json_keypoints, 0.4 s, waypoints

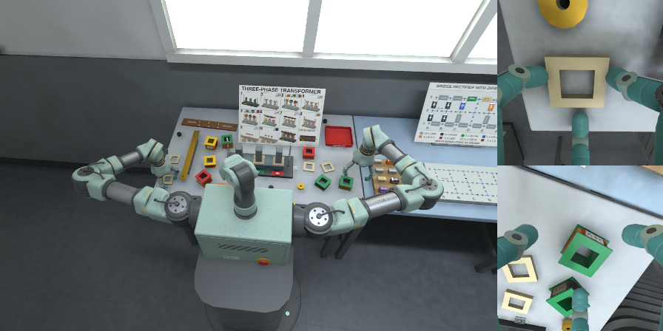R 427 -448 93, 1 0 -100, -98 20 -1, 85, tips 0 -51 147, 44 25 147, -44 25 147. L 351 440 14, 1 0 -100, 51 -86 0, 57, tips 0 35 147, 34 -22 146, -29 -16 146. Base. Camera -364 -79 1175, 58 9 -81, 11 -99 -3
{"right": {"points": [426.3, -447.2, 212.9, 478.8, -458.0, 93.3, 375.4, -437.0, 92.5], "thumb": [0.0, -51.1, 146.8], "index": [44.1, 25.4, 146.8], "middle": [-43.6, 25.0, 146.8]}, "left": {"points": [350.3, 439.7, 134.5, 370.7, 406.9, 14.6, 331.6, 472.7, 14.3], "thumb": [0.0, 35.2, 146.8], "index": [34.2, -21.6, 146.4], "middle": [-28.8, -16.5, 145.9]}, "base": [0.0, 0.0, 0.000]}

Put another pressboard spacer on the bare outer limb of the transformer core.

{"right": {"points": [426.5, -446.9, 213.1, 479.2, -457.8, 93.5, 375.4, -436.7, 92.7], "thumb": [0.0, -50.9, 146.8], "index": [44.0, 25.1, 146.8], "middle": [-44.0, 25.1, 146.8]}, "left": {"points": [349.5, 440.3, 138.3, 364.7, 414.1, 18.4, 333.8, 465.9, 18.3], "thumb": [0.0, 29.6, 146.0], "index": [28.4, -14.5, 145.5], "middle": [-26.9, -15.4, 146.5]}}
